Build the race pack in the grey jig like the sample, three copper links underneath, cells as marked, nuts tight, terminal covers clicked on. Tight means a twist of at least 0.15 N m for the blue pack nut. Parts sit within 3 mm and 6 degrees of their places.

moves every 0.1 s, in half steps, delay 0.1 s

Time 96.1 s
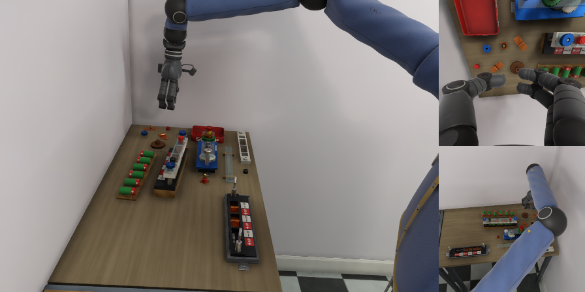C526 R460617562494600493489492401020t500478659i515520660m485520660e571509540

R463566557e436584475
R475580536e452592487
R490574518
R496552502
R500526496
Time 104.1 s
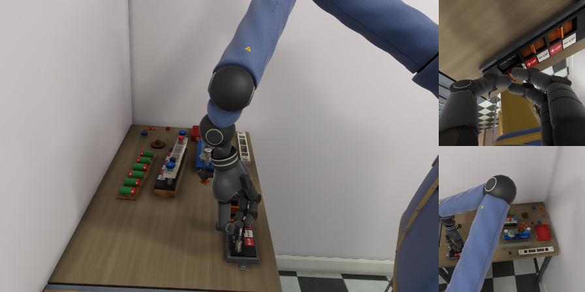C526 R524640422530595500554483583000t500488658i515508661m485504658e547491497

hold
hold
hold
R500498498
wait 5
R500500498
hold
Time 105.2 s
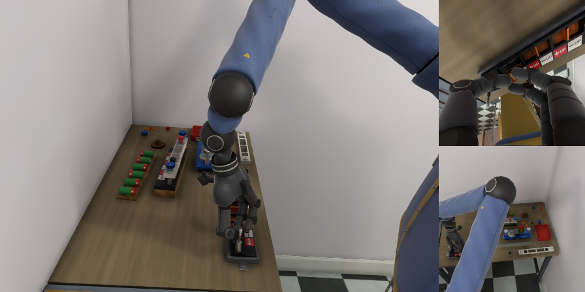C526 R524641422529596500554484583000t500488658i515508661m485504658e546493498

R500498498
hold
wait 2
R498502500
R496506502500502500500
R496506500
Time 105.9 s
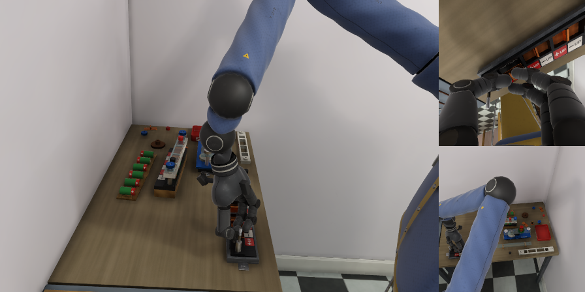C526 R524641422529596500554484583000t500488658i515508661m485504658e546493498

R498506498
R500504498
R498504498
R498502498502500504500
R498500498502500508500
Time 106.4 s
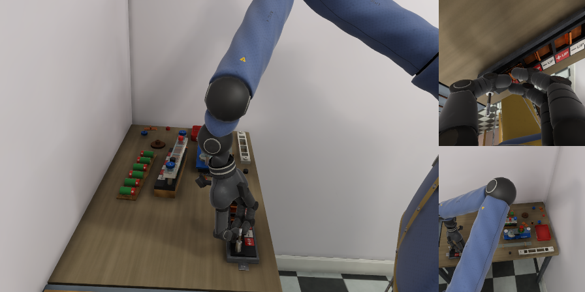C526 R523644423529596500555484582000t500488658i515508661m485504658e545494498

R498500498500500508500
R500500498500500506500
R502502498500500506500
R502502496
R500498498500500500500
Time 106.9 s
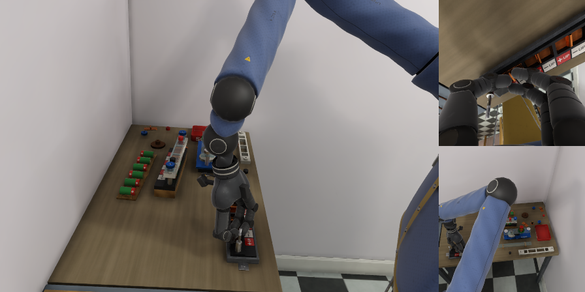C526 R522644423522597500556487582000t500488658i515508661m485504658e546494499

hold
hold
R502498496
hold
hold
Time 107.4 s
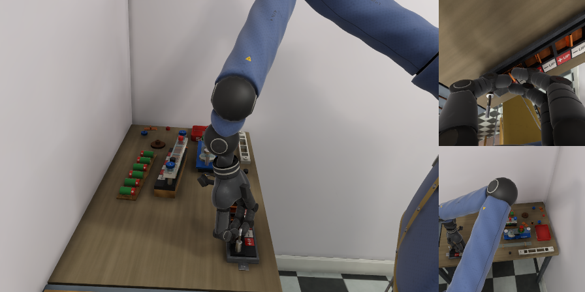C526 R522644423523597500556487582000t500488658i515508661m485504658e546494499

R502498496500500496500
R504498494500500492500
R502498498
R500498502
hold
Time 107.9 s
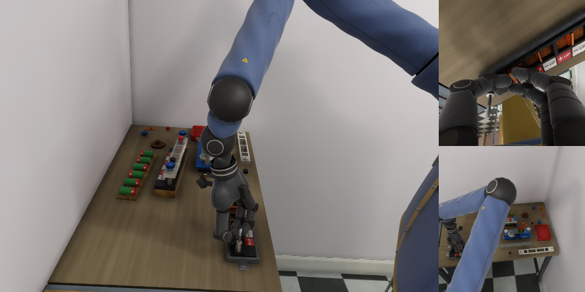C526 R523644423526596500555485582000t500488658i515508661m485504658e546495499

R502498498
hold
hold
hold
R500496498500500502500
R500496496500500508500
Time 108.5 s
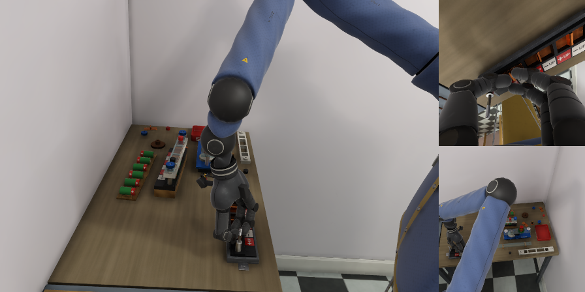C526 R523644423526597500555485582000t500488658i515508661m485504658e546494499

R500498496500500510500
R502500498500500508500
R500500498502500506500
hold
R500502496
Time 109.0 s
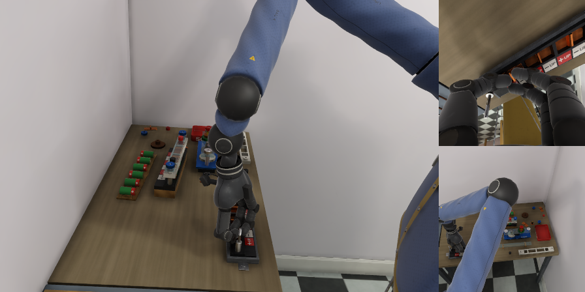C526 R522644423519598501556488582000t500488658i515508661m485504658e547494500

R502506498
R500498498
hold
R502498498
hold
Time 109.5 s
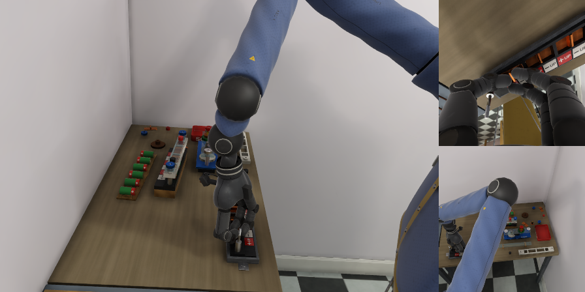C526 R522644423519598501556488582000t500488658i515508661m485504658e547494500

hold
hold
R502496498
R502492498500500498500
R502488496498494488500
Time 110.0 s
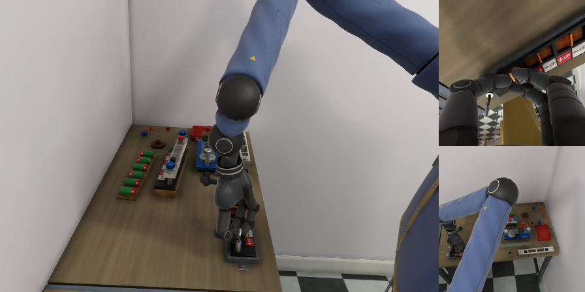C526 R523644423520598500556488582000t500488658i515508661m485504658e547493500

R504488496496486480500
R502492498498490486500
hold
hold
hold
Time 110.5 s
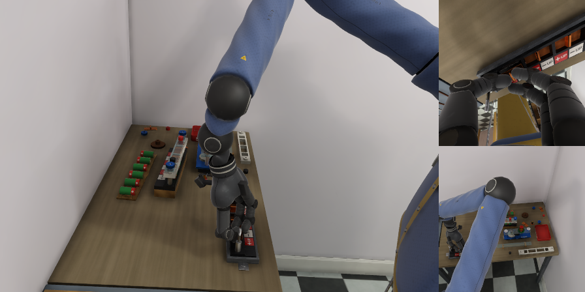C526 R523642423529596500550485585000t500488658i515508661m485504658e546494498

hold
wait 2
R500500498500500498500
R500504498502500496500
R498506498502500496500
R498504496
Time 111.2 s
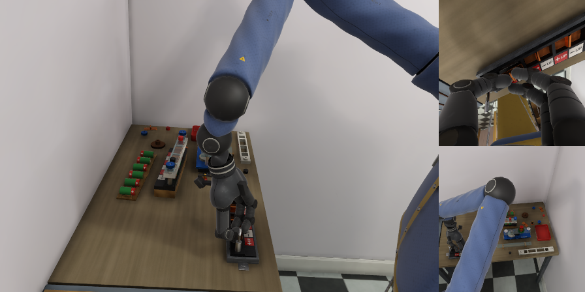C526 R523643423531595501549483585000t500488658i515508661m485504658e544495496

R498502498500500502500
R498500498500500506500
R498500498500500508500
R500500498500500508500
R500500498500500506500
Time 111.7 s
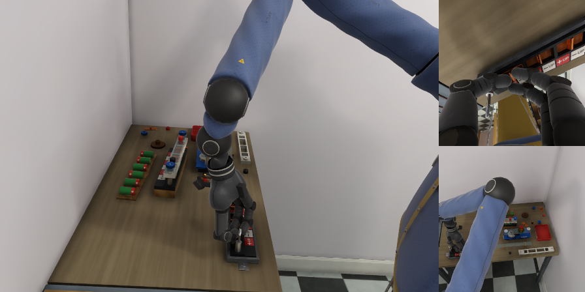C526 R522644423527596501550485585000t500488658i515508661m485504658e545494498

R500502498
R500504498
R500498498
hold
hold
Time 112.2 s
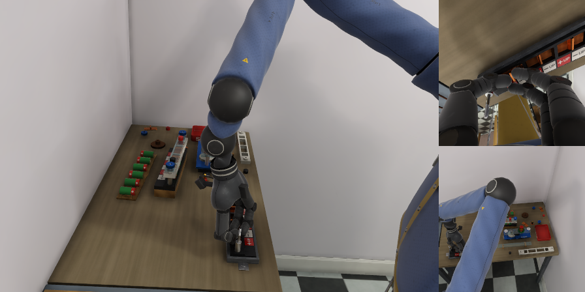C526 R522644423525597501550486585000t500488658i515508661m485504658e545494498

hold
hold
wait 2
R500498496502498500500
hold
R500498496500498502500
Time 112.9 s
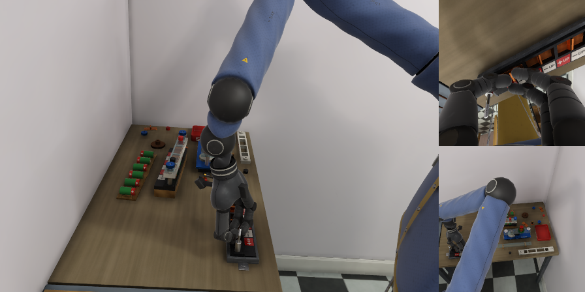C526 R522644423526597501550486586000t500488658i515508661m485504658e545494497

R502500498
R502500498500500504500
R502502498
hold
R500498498
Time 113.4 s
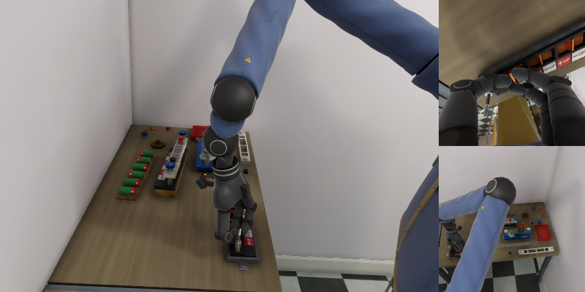C526 R522644423523597501549487586000t500488658i515508661m485504658e545494498

hold
hold
hold
hold
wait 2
R502498498500500504500
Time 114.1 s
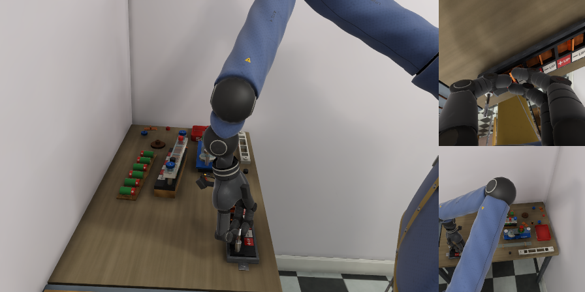C526 R522644423523597501549487586000t500488658i515508661m485504658e545494498

R502496496500500508500
R502496496500500510500
R504498498500500510500
R504500498500500508500
hold
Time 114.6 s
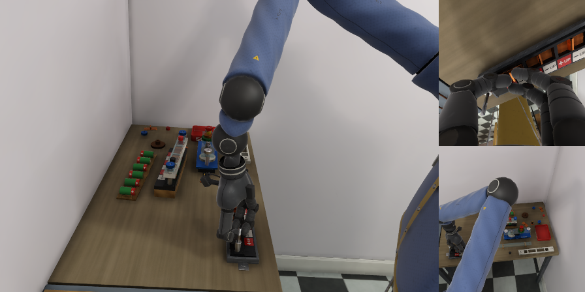C526 R523644423515599501550491586000t500488658i515508661m485504658e547493500

R500500498
R500502498
R502502498
R502504498
hold
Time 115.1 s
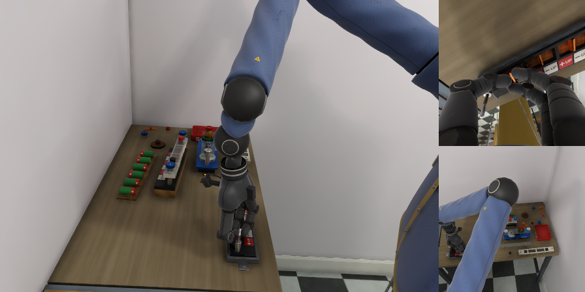C526 R523645423515599501550491586000t500488658i515508660m485504658e547493500

R500498498
hold
hold
hold
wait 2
R502496496i500495498
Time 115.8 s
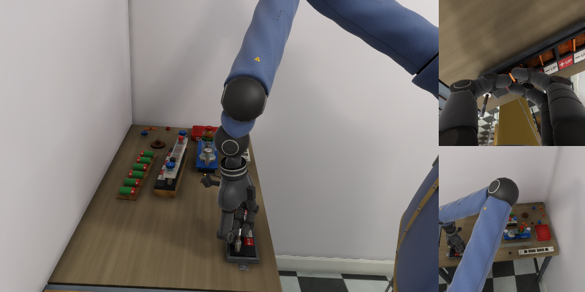C526 R522645423515599501550491586000t500488658i515508660m485504658e547493500

Rt500501499i500498499
Rt500499500i500501500m500501500
Rt500498500i500502500m500502500
Rt500496500i500504500m500504500
Rt500492500i500510500m500512501
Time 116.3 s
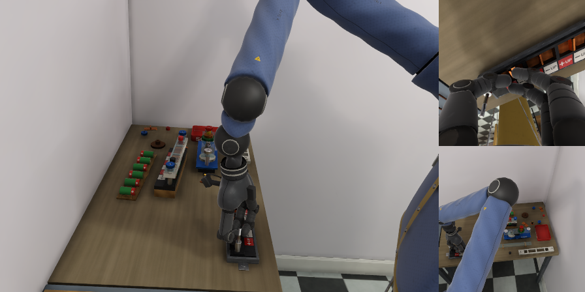C526 R523645423515599501550491586000t500487658i515509661m485505658e547493500

Rt500495500m500512501
Rt500497500i500506499m500509501
Rt500501500i500500499m500503501
R500490498t500493500i500507500m500509501
R500476498t500485501i500515500m500516501
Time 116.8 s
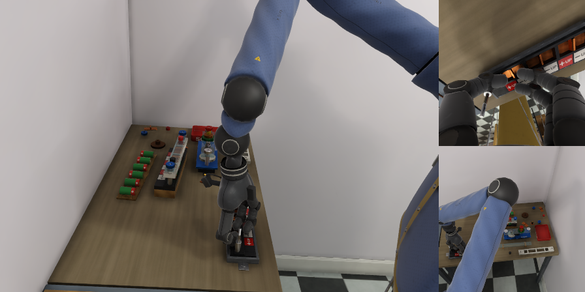C526 R523645423515599501550491586014t500481658i515518660m485517659e547493500

R498452502t500481506i500523511m500523511
R494430510t500480516i500524518m500524518
R482420528t500484516
R467422551e550450523
R453436571m500502502e548458527
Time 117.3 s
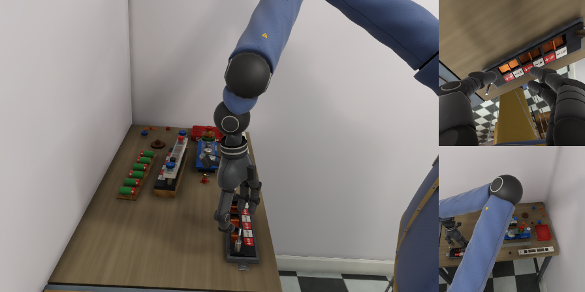C526 R520631426515599501550492586068t500456673i515546676m485546676e555484504

R443452585e540474529
R436466593500498502500e534486531
R436474597500498504500t500499500e528492528
R436476597502500506500e524494524
R438476597502498506500e522496522
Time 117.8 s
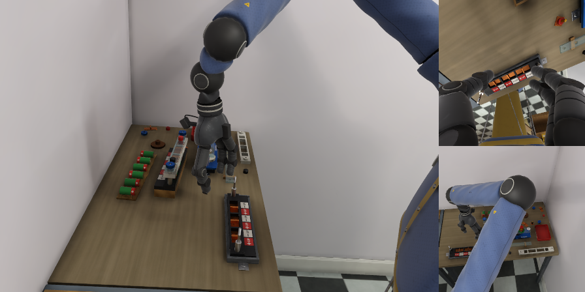C526 R503618453513599500550493587074t500451677i515548678m485548678e568476513

R438478597502498506500
R436478597502498508500e513526540
R436478597502498508500e511534544
R436478597500498508500e505542544
R436476595502498508500e501536534
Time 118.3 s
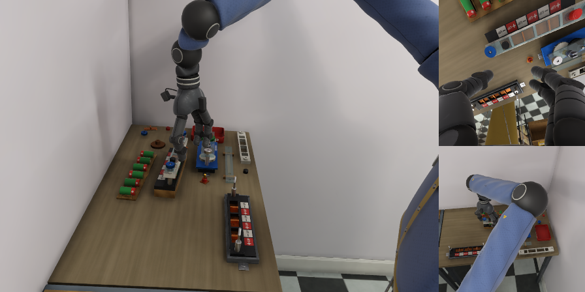C526 R485612482507600500548497587075t500451677i515548678m485548678e572481523

R436478595502498508500e498528520
R434478595502498508500e492538520
R436482595e486538514
R441498591502500504500e476532500
R445514581502500504500
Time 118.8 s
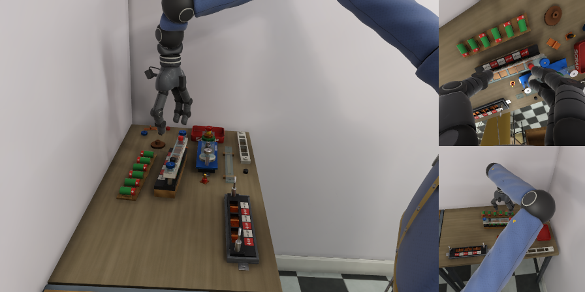C526 R467607509502600499547500588075t500451677i515548678m485548678e570489527

R455540565
R465564547e466576513
R478582530e470584520
R490590514502500502500
R496574500
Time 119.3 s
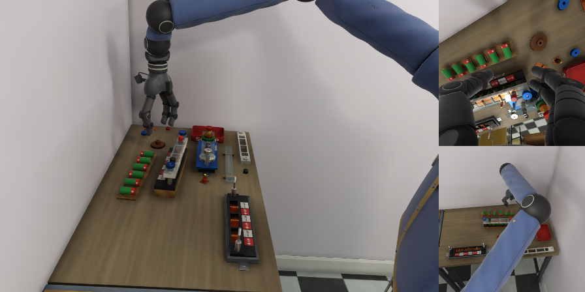C526 R457623525501600499547500588075t500451677i515548678m485548678e562505530

R500548496
R502522496
hold
hold
hold
